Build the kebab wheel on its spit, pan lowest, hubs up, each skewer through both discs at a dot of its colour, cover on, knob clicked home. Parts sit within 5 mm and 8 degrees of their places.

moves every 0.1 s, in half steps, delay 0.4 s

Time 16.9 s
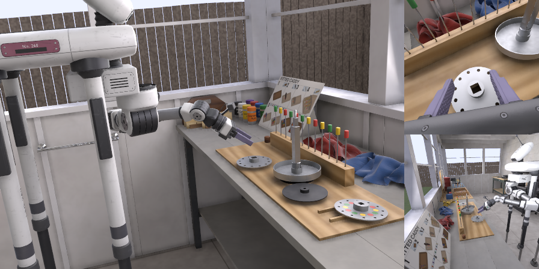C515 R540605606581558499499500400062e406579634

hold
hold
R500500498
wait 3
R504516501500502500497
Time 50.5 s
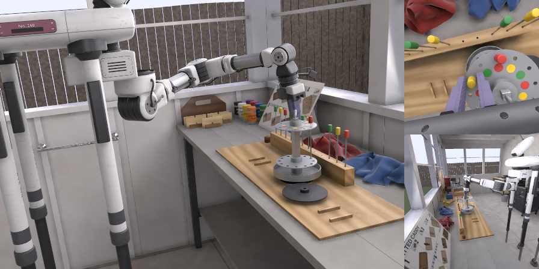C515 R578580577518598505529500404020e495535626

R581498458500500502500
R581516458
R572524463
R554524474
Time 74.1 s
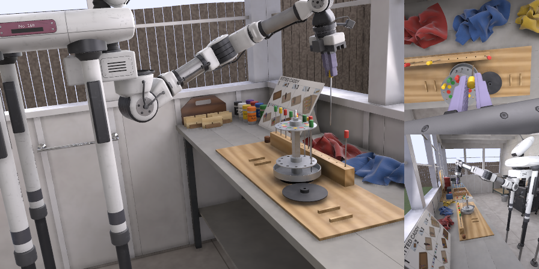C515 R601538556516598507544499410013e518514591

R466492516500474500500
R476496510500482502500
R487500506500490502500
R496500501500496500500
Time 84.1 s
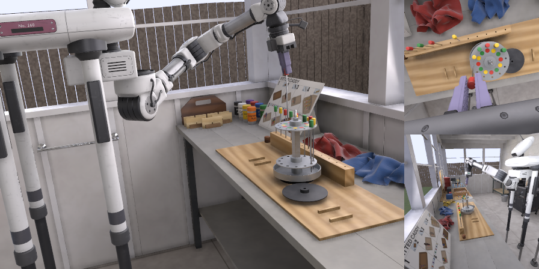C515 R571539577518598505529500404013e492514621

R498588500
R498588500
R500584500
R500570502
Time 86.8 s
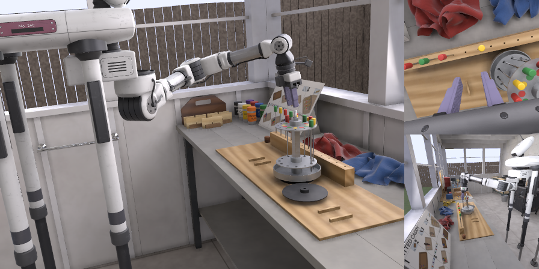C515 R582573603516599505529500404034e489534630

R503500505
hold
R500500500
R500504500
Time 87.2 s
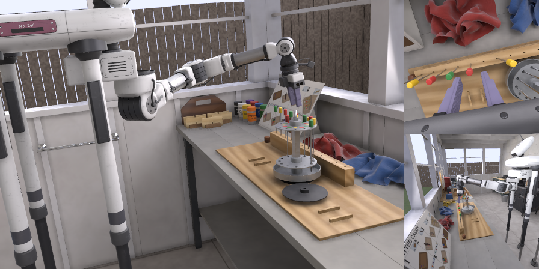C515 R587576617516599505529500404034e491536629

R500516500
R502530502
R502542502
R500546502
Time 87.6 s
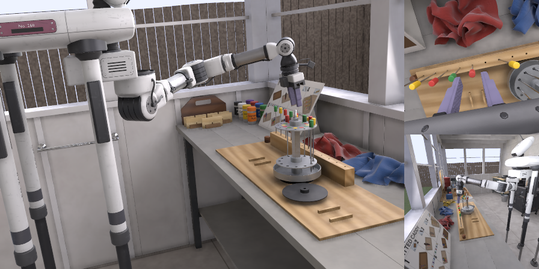C515 R588576618517598505529500404034e491536629

R500540500
R500530500
R500518500
hold
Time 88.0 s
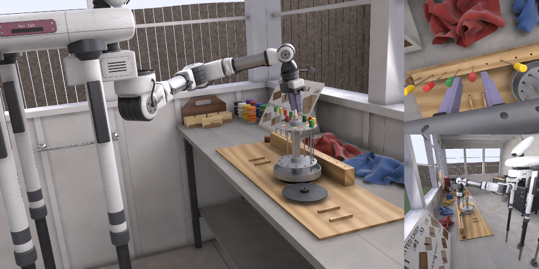C515 R588584618517598505529500404034e490540630

hold
R500498500500500500474
hold
hold
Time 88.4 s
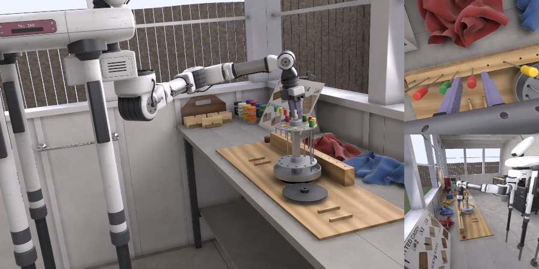C515 R588588618517598505529500404034e490542630

hold
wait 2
R500498500
R500482500
R500458500
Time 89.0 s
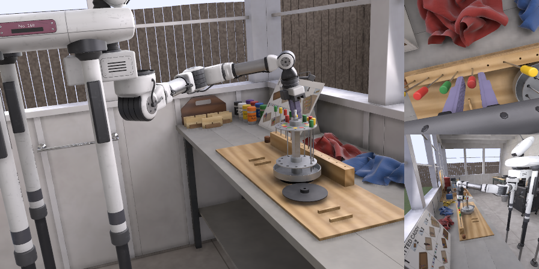C515 R588588618517598505529500404013e490542630

R500430500
R498408498
R499394496
R500390488
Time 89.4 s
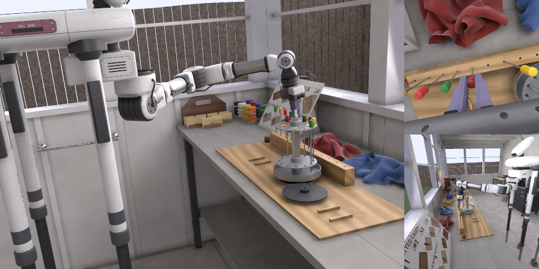C515 R588586618517598505529500404013e490540630

R497394475
R494400458
R493410440
R492422425e518464471
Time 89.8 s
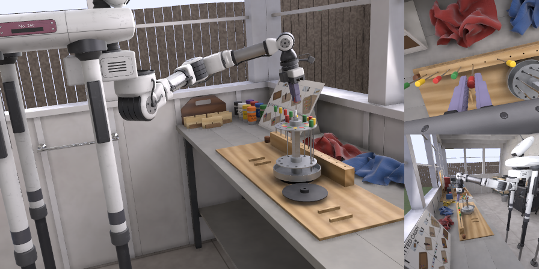C515 R588568618517598505529500404013e491532628

R490436413
R488448404
R487460398
R485468393
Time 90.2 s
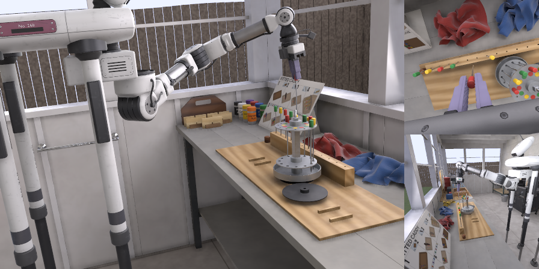C515 R587546609517598505529500404013e494520622

R488476392
R488484392
R487490396
R486494404
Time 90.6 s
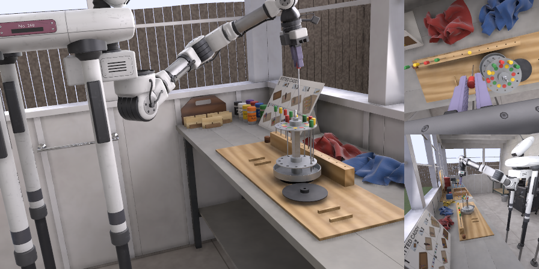C515 R584534588517598505529500404013e498513615

R489496427
R495498452
R498500477
hold
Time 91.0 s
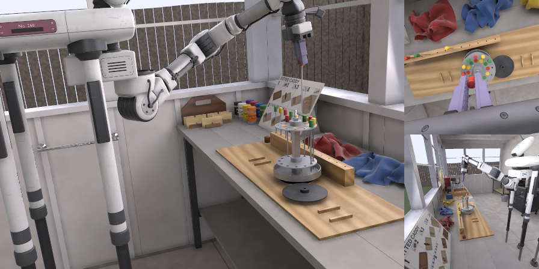C515 R582530565517598506529500404013e503509607

R500500500
R500500500
R498502498
R496508487
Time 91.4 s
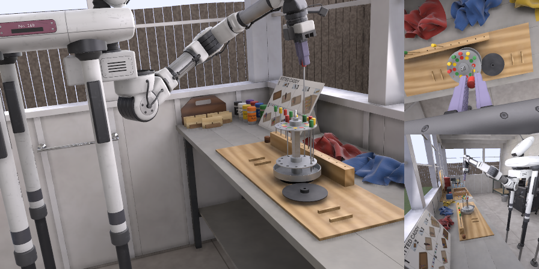C515 R580530553517598505529500404013e506507603

R492514478500500498500
R492522478501500496500
R495530485
R497534493
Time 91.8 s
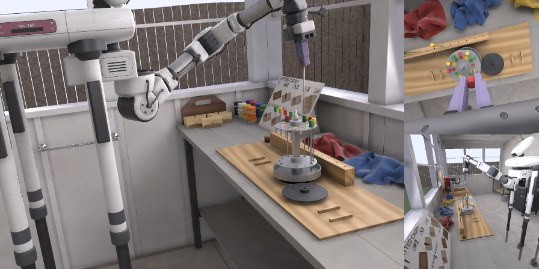C515 R580530553517598505529500404013e506507603

R498536498
R500540500e503526515
R500546502
R500562500
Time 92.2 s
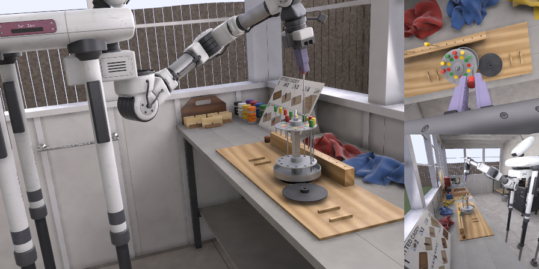C515 R579535549519598506529500404013e506509603

R500578500
R500586502
R500588502
R500586502
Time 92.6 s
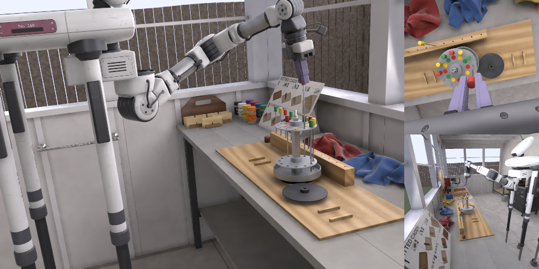C515 R579545549519598506529500404013e507513606

R500582500
R500566500
R500550500
R500534500
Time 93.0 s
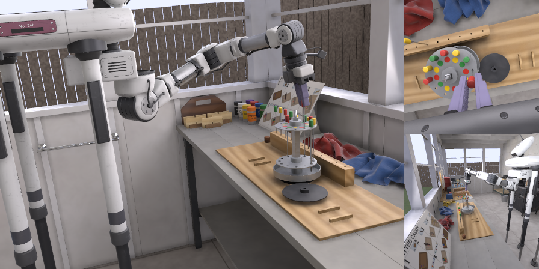C515 R579564549518598506529500404013e507521610

R500524500498500500510
R500512500500500500507
R500504502
R500500500500500500500
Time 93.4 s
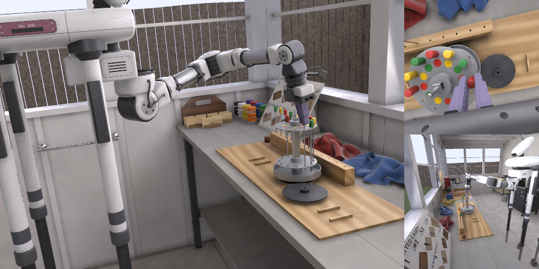C515 R579578549518598506529500404013e508529613

hold
hold
hold
hold
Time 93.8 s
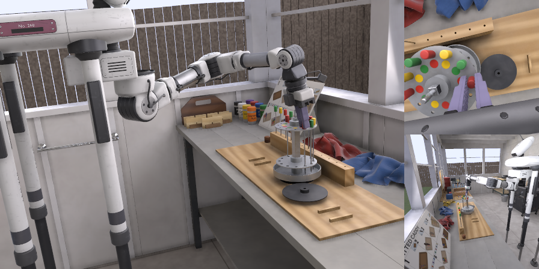C515 R579580549518598505529500404020e508529613

R500484500
R500464502
R501440506
R501426516500500500514e492474499
R503442547
R508468579500500502500
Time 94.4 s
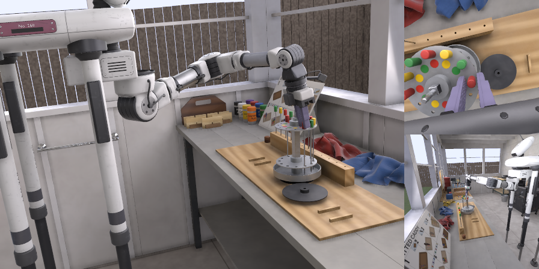C515 R579577549518598505529500404020e508528613

R508488597
R507498601
R509504601
R509508601500500502500
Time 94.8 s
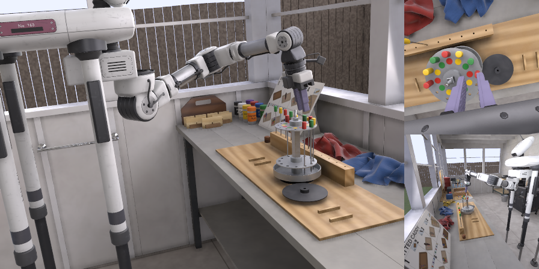C515 R579565554519598505529500404020e506524614

R509512601
R508516599
R508520599
R508524599502500500500
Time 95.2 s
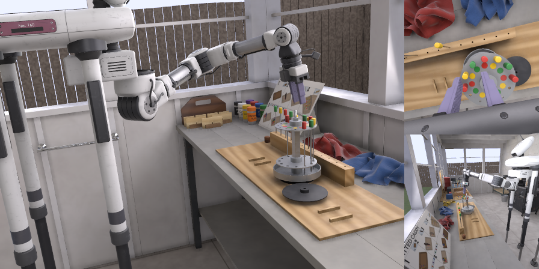C515 R581564576518598505529500404034e497526622

R510526598
R508526595
R507524593
R507522583
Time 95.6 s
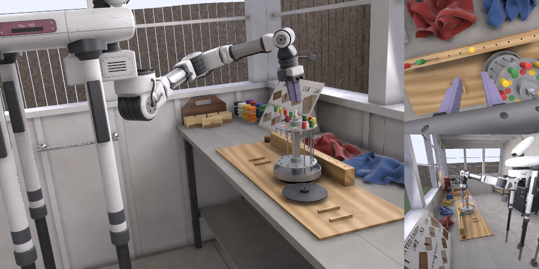C515 R582568600517599504529500404034e490530629

R507516562
R505510540
R501506518
R499502506
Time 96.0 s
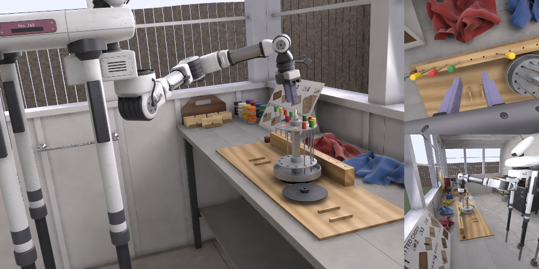C515 R584573619516599505529500404034e487533631

hold
hold
R500516500
R502532500
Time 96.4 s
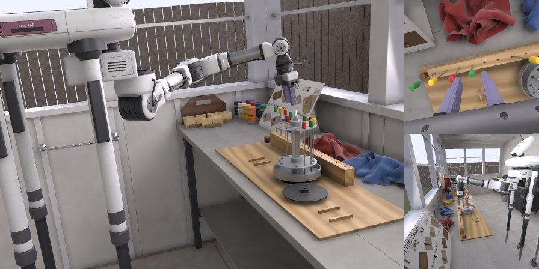C515 R585576628516599505529500404034e487534631

R502544502e497528506
R500544502e499532506
R500540500e499524504
R500530500
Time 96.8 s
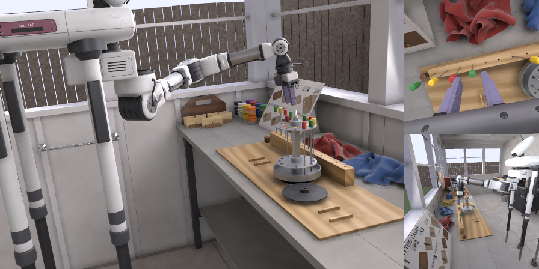C515 R585577629516599505529500404034e487535631

R500518500
hold
hold
R500498498500500500474
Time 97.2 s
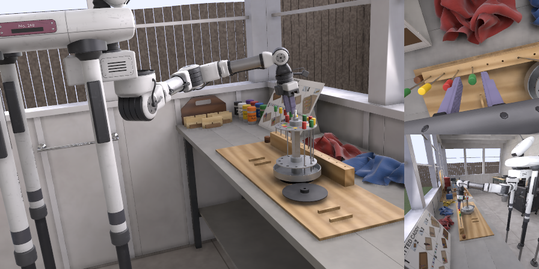C515 R585587629516599505529500404034e486541633

hold
R500500500
hold
hold
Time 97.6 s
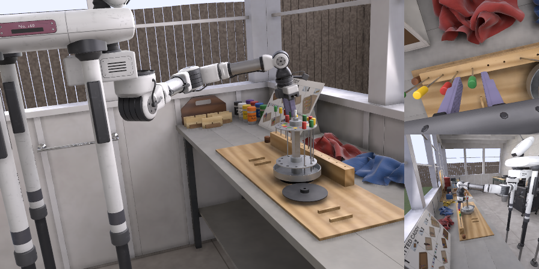C515 R585588629516598505529500404034e486542633

hold
R500498500
R500482500
R500460500
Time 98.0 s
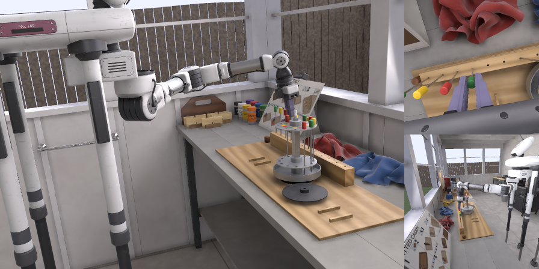C515 R585588629516598505529500404013e486542633

R500434498
R500412498
R499398496
R497394493
R495396481
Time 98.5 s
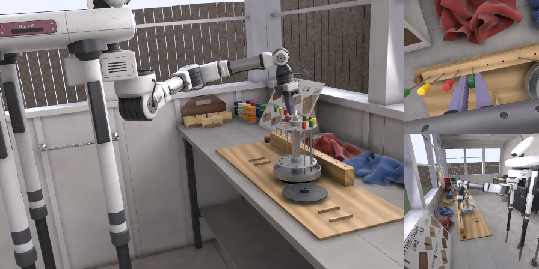C515 R585584629516599505529500404013e486539632

R492400466
R487408451
R484418436
R480432421
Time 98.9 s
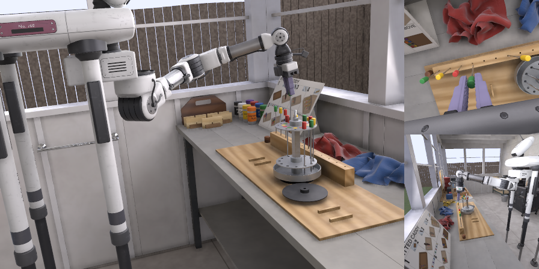C515 R584560628517598505529500404013e488526628

R478444412
R477458406
R476466402
R475474398
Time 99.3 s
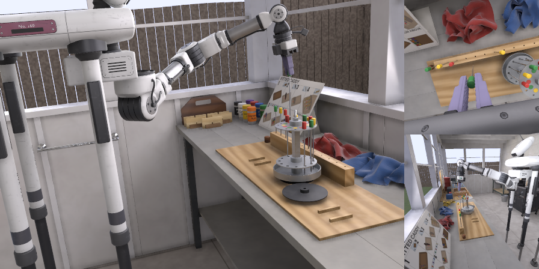C515 R582541615517598505529500404013e489516623

R475482398e511486484
R476490402e516490483
R478494410
R482496432
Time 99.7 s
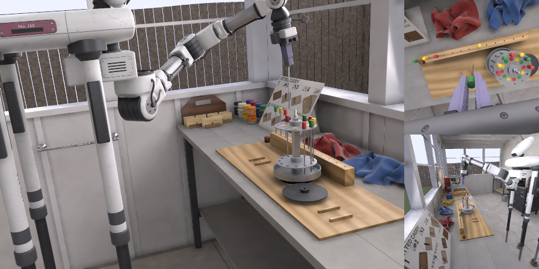C515 R577533597517598506529500404013e489511621

R488498455
R494500478
R499500494
hold
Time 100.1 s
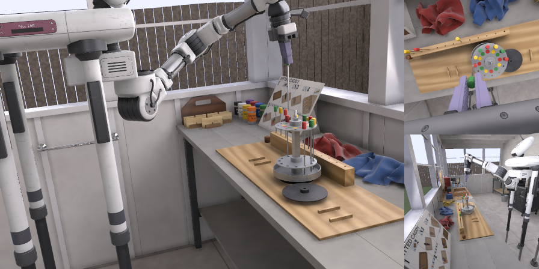C515 R572530576517598506529501404013e492508617

hold
R486506508
R475512516
R474518518498500498500
